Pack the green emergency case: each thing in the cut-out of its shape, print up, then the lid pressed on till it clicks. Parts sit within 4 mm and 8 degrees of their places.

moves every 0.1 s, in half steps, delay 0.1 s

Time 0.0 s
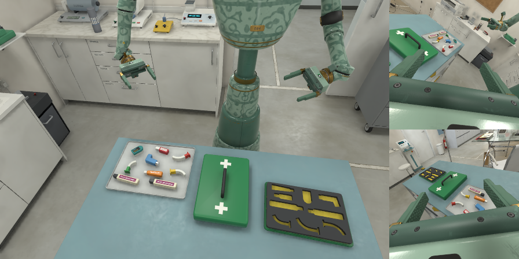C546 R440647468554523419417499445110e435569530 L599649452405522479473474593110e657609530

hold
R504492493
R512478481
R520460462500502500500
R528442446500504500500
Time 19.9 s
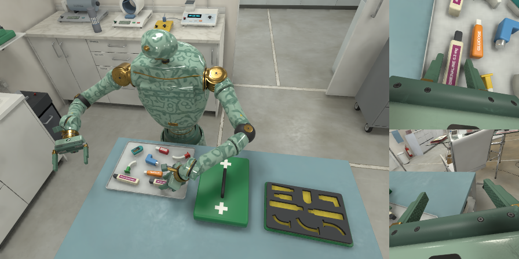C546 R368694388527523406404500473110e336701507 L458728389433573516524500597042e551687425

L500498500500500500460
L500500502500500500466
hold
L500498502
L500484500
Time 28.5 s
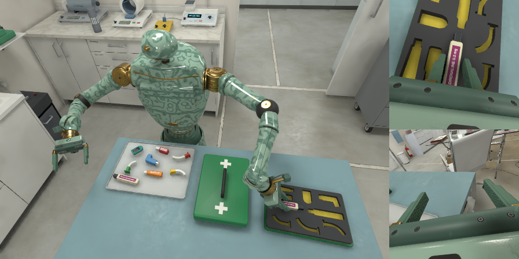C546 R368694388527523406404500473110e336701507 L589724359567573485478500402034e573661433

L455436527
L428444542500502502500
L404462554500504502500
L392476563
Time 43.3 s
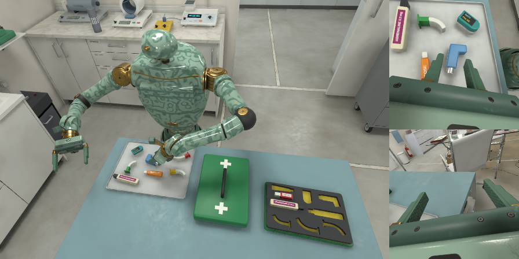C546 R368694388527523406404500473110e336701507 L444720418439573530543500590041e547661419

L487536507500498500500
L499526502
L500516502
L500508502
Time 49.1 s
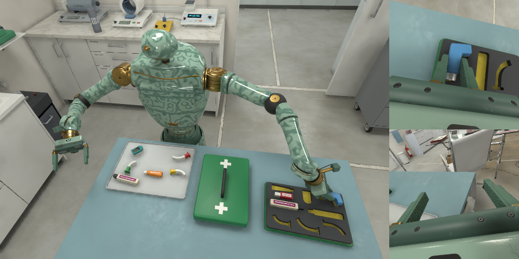C546 R368694388527523406404500473110e336701507 L633721367567573485479499402024e583662444

L498504500500502500500
L500506500
L500508502
L500508502
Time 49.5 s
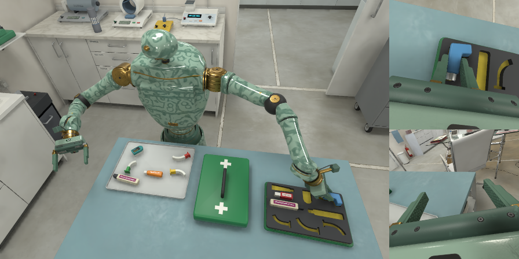C546 R368694388527523406404500473110e336701507 L633723367566573485478500402024e583663444

L500508502
L500508500
L500506500
L500506500
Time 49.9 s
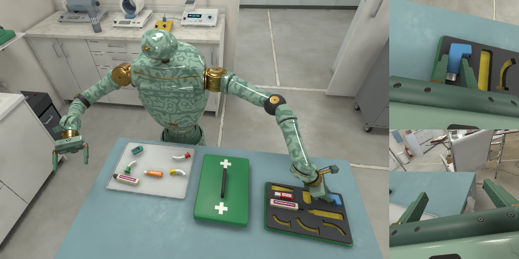C546 R368694388527523406404500473110e336701507 L633725367566573485478499402024e583664443

L500504502
hold
hold
L500502502500500500510
hold
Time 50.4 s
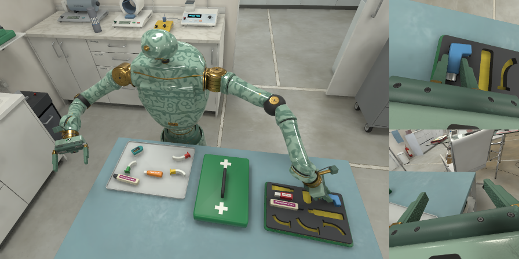C546 R368694388527523406404500473110e336701507 L633725367567573484478500403024e583664443

L500502502
hold
L500494502
L500476502
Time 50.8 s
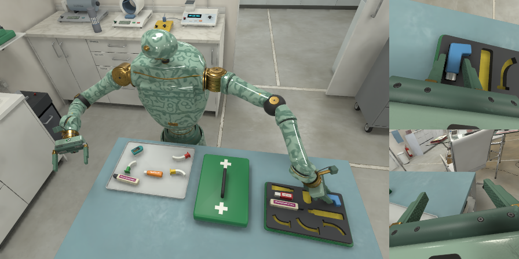C546 R368694388527523406404500473110e336701507 L633725367567573484478500403034e583664443

L490454502500504500500
L463438509500518500500
L434440516500536500500
L406458520500550500500
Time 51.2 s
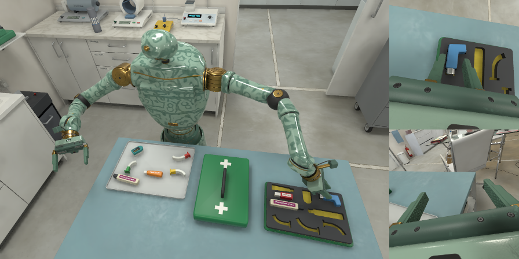C546 R368694388527523406404500473110e336701507 L628716368565573479469500405034e587660448

L390476522500558498500
L382484522498562499500
L380484523498562500500
L380484524500562500500
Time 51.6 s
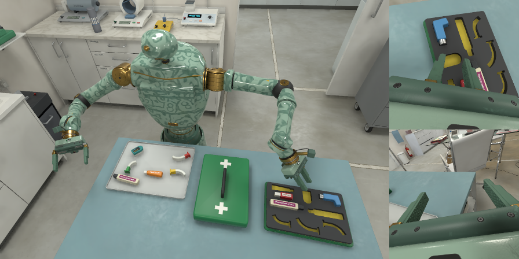C546 R368694388527523406404500472110e336701507 L605710372551572453433500426034e596660466

L379486527500562500500
L377488527498562500500
L377488527498562500500
L377488529500564500500e503516530
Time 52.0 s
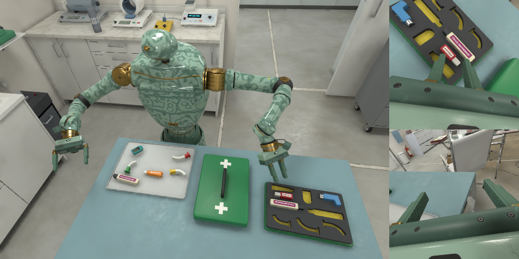C546 R368694388527523406404500473110e336701507 L580707378527571435408500462034e600664477

L376488530500564502500e501514522
L374490530499564502500e501510514
L374492532499564502500e501502504
L375496536498564500500
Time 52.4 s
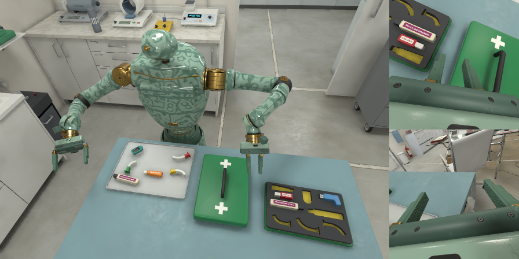C546 R368694388527523406404500473110e336701507 L554705385496570429400500506034e601667481

L375496536499564502500
L375498536499564502500
L375500538499564502500
L376502540499564502500
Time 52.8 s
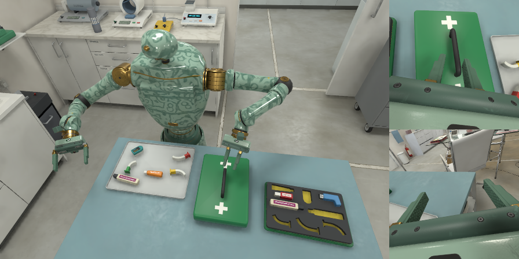C546 R368694388527523406404500473110e336701507 L528704392465569437413501550034e600665478

L376504542500562502500
L376504542500562502500e476464426
L379506543499564504500e464462420
L381508543499564504500e454462412
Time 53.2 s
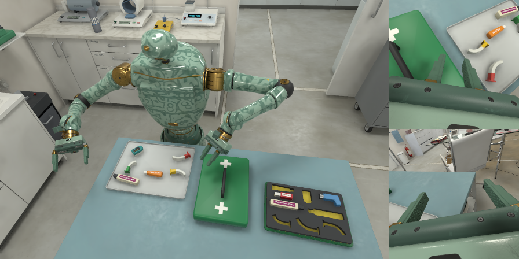C546 R368694388527523406404500473110e336701507 L502705401441569459443501582034e596659465

L383512544501562504500
L383512544500562502500
L383514544500564502500
L386516546501564504500
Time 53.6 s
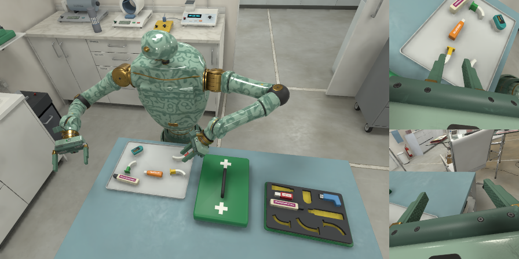C546 R368694388527523406404500473110e335701507 L478708410428568489485500599034e585653446

L386516546501562504500
L387516545501562504500
L387516545501562504500
L387516545501562504500
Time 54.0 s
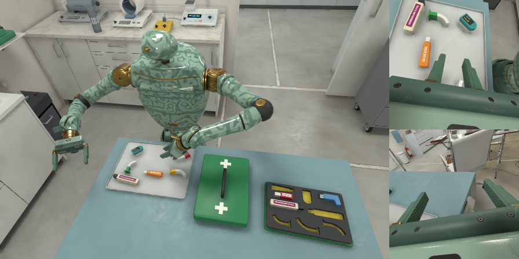C546 R368694388527523406404500473110e335701507 L455712420430567523530499595034e565657428

L391514544501560504500e363532451
L399514543501558504500e360526466
L414512537501550504500
L435510528500538502500
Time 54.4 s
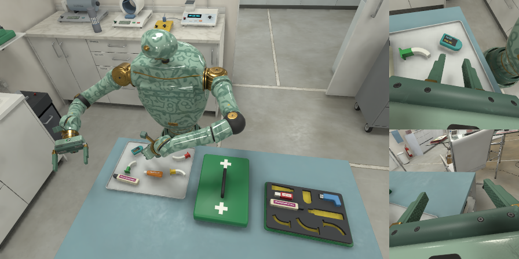C546 R368694388527523406404500473110e336701507 L433715429445566551568500574034e536663417

L459504518500524502500
L478502509500512502500
L489502505500506500500
hold
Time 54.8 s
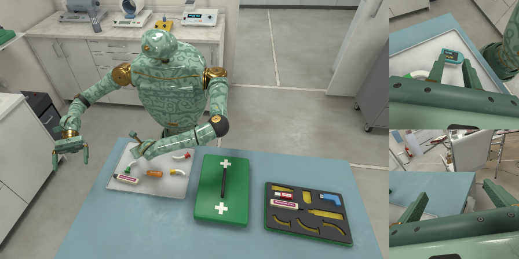C546 R368694388527523406404500473110e336701507 L425716432453565560579500562034e520667416

hold
hold
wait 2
L500498502500500500540
L500498502500500500540
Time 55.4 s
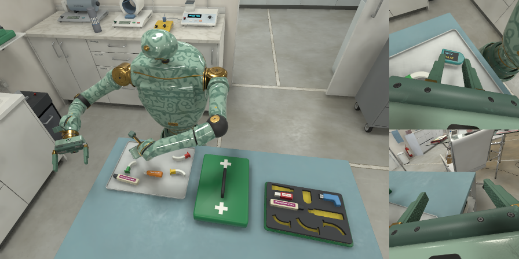C546 R368694388527523406404500473110e336701507 L425716432454565560579499561034e519667416

L500498500500500500533
hold
L497502505
L490508517
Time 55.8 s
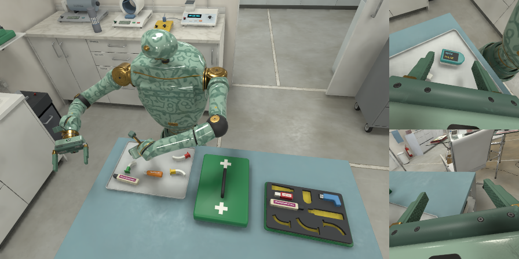C546 R368694388527523406404500473110e336701507 L425716432454565560579499561075e519666416

L482520527
L478534530500498500500
L481542525
L491538514
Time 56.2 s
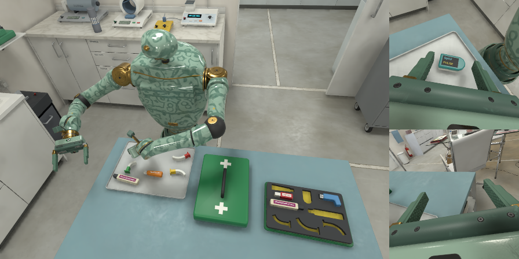C546 R368694388527523406404500473110e336701507 L421720436454565560579499561075e517669416

L499528504
L502516500
L500508500
hold
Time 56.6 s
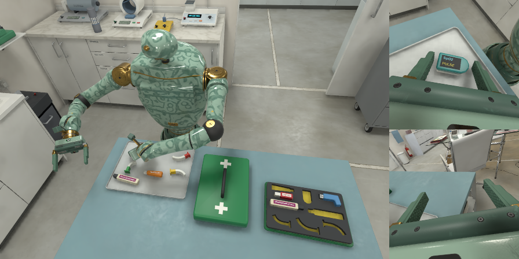C546 R368694388527523406404500473110e336701507 L420727438453565560579499562075e515673417

hold
hold
L502500501498500500460
L502500501498500500460
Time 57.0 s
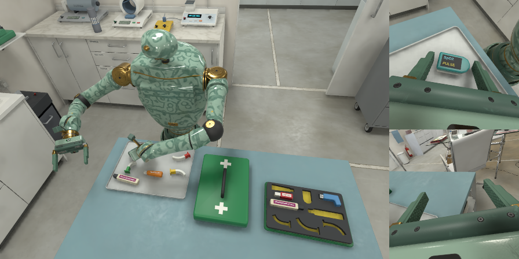C546 R368694388527523406404500473110e336701507 L420727438453565560579500562074e515674417

L500500500500500500460
L500500500500500500490
L500492500500500500490
L500472502500500500490
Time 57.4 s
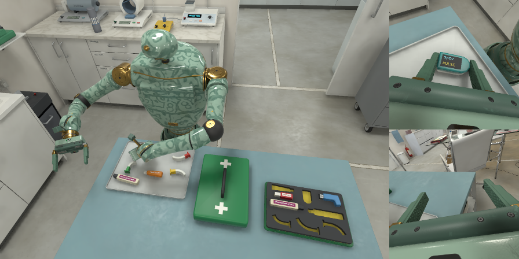C546 R368694388527523406404500473110e336701507 L420727438453565560579500562058e515673417

L500446502
L500416500
L511402495500492500500
L539406482500474498500e571432497
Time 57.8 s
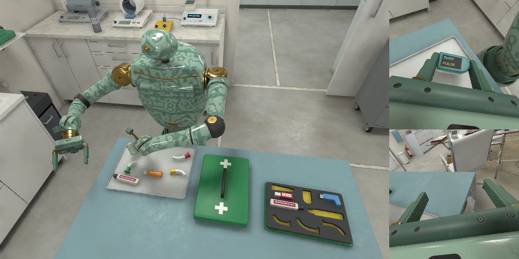C546 R368694388527523406404500473110e336701507 L420714438453566559578500562058e516668416

L569426469498458499500
L589456460497448497500
L597482458499442496500
L598494456499440496500
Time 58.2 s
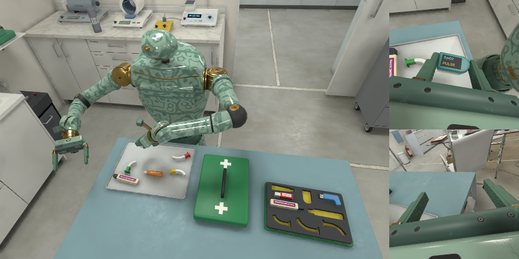C546 R368694388527523406404500472110e336701507 L435701431438568540554500584058e537655417

L600498455499438494500e612452554
L600498455499440494500e597446561
L600496455499440494500e590452567
L602498455501440494500
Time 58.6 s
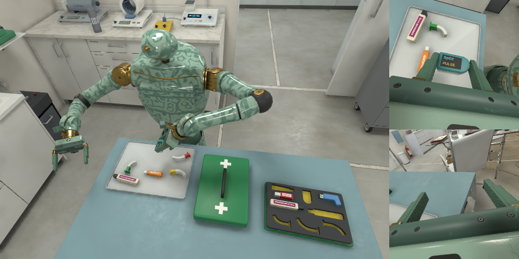C546 R368694388527523406404500472110e336701507 L456701421429569509512500599058e562645428

L604498455501438496500
L607498456501438496500e579514574
L608500454501438496500e577540572
L610500451501438496500e566546571
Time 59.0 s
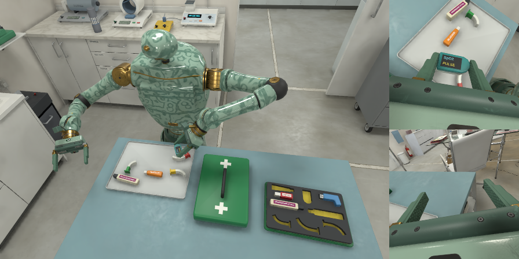C546 R368694388527523406404500472110e336701507 L478700412433571478468500595058e580643444

L612500453501436496500
L613500455503436495500
L614500454501436496500
L615500456501436496500
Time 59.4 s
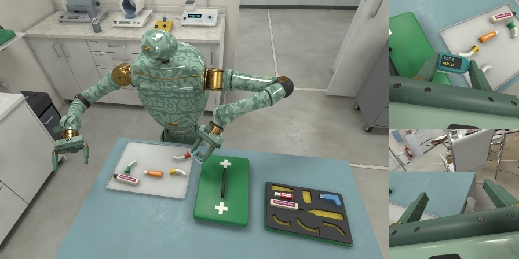C546 R368694388527523406404500472110e336701507 L501700402450572452430499572058e592652459

L615500456501436496500
L617500458500436498500
L618502460500436498500
L620500459500436498500
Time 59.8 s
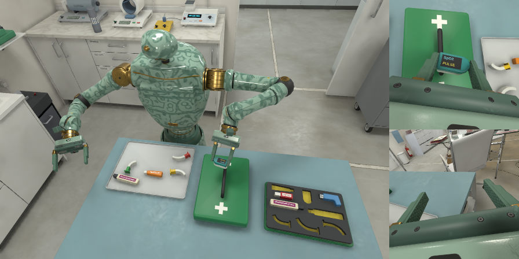C546 R368694388527523406404500472110e336701507 L525700393476572435406499534058e598659469

L618500461499436496500
L619502463499436496500
L619500463497436497500
L619500465497436497500
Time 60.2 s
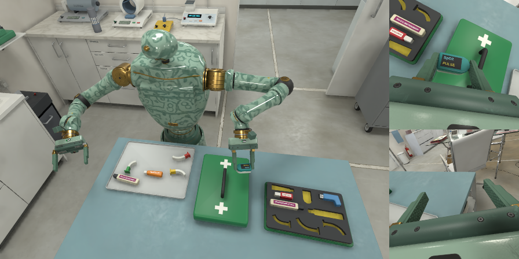C546 R368694388527523406404500473110e336701507 L549701385507572431401499489058e599662472

L618500468497436497500
L618500470497436497500
L616500470497436497500e489478464
L614502471499436494500e486472458
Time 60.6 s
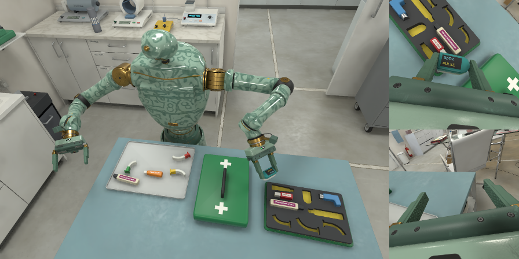C546 R368694388527523406404500473110e336701507 L573701378537570439415499447058e598661470

L615498473499436494500e478470450
L613500473499436494500e475474446
L611502475499436494500e468476442
L609514476498438492500e459484430
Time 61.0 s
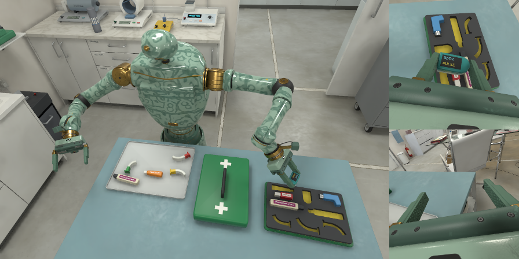C546 R368694388527523406404500473110e336701507 L597702372562568461447499415058e594655460

L594532480499446494500e457496432
L559564488499466496500e464512443
L528580495499484496500e477526462
L508568498500494498500
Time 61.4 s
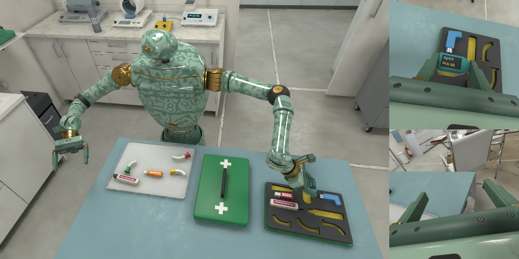C546 R368694388527523406404500473110e336701507 L614712368573566483477500403058e586655448

L500548500
L498526500
L499512502
hold
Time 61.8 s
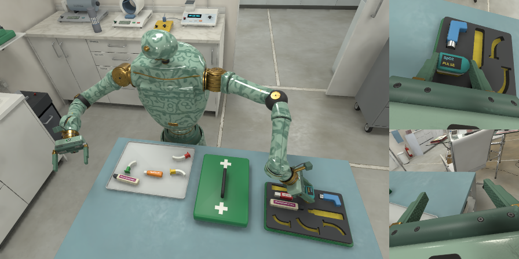C546 R368694388527523406404500473110e336701507 L614721368574565484479500402058e584659444

L500500500
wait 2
L500500502
L500502502
L500504502
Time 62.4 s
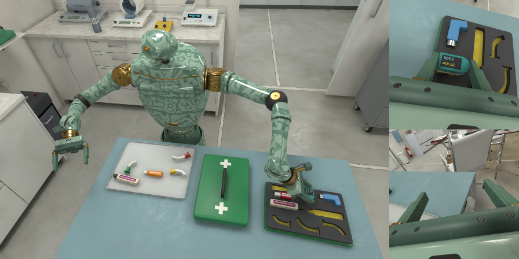C546 R368694388527523406404500473110e336701507 L614721368574566484479500402058e584659444

L500504502
L500506502
L500508500
L500508500
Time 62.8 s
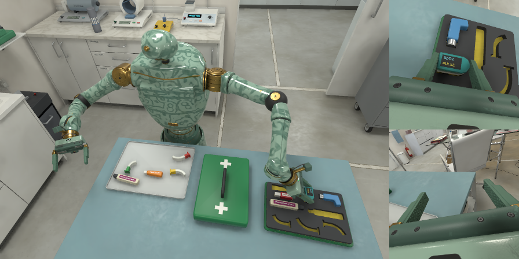C546 R368694388527523406404500473110e336701507 L614723368574566484479500402058e584660444

L500508500
L499506502
L499506502
L500506500
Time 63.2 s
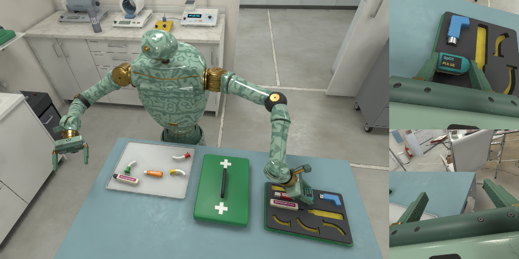C546 R368694388527523406404500473110e336701507 L614725368574566484479500402058e583661444

hold
hold
L500502502500500500510
L500502502500500500509
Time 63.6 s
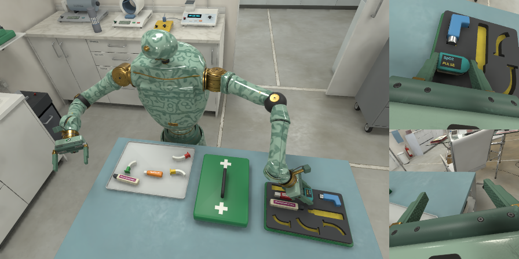C546 R368694388527523406404500473110e336701507 L614725368574565484479500402058e583661443

hold
L500502502502500501500
hold
hold
hold
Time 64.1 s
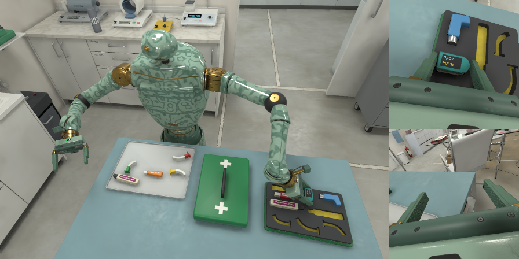C546 R368694388527523406404500473110e336701507 L614725368574565484479500402067e583661443

L500486502
L499466502
L478444503500512502500
L450434506501526504500
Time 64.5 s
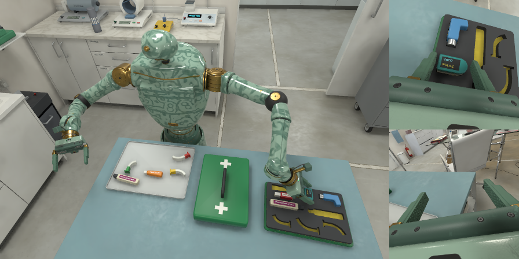C546 R368694388527523406404500473110e336701507 L613721368574566484478500402067e584660444

L420442509501542506500
L399462510503554505500
L388476512504560507500
L384482513506560507500
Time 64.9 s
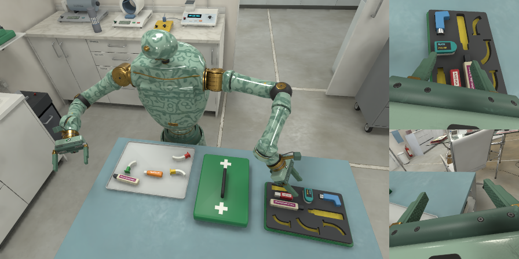C546 R368694388527523406404500473110e336701507 L596710370562569462448500415067e590656454

L380482514506560507500e518500533
L378482515505562505500e512498524
L379482517505562505500e509498519
L381484518505560505500
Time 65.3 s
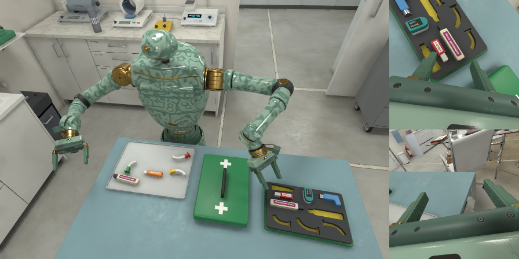C546 R368694388527523406404500473110e336701507 L571707374538572442416501445067e594656461

L379488519507560504500
L379492521507562502500
L378494521504562501500
L378496523502562501500
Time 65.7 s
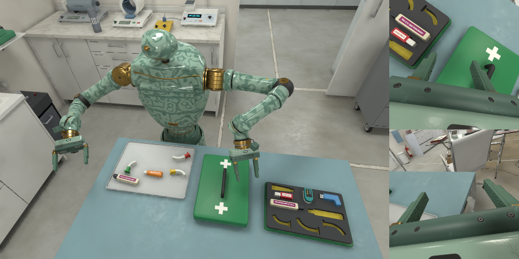C546 R368694388527523406404500473110e336701507 L546704378510575435401501486067e594656462

L376500523504564501500e488484474
L378502523504564501500e482480469
L378504525502562501500e477480462
L377508527500562502500e474486459
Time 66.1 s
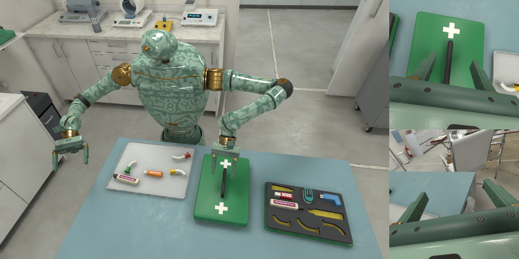C546 R368694388527523406404500473110e336701507 L520704382482577439405501530067e591653456

L377510529500562502500e466486453
L379512529500564502500e461490448
L379514529501564504500e454488445
L380518531501562504500
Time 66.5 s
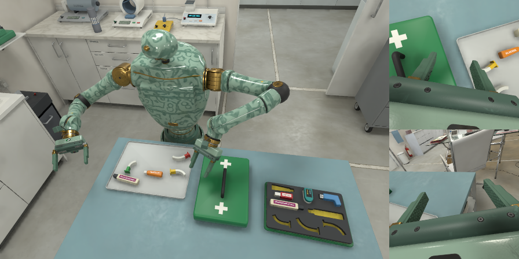C546 R368694388527523406404500473110e336701507 L495707388457577453427501569067e584650446

L380516533499562504500
L383522534499562504500
L382522530499562504500
L384522532499562506500
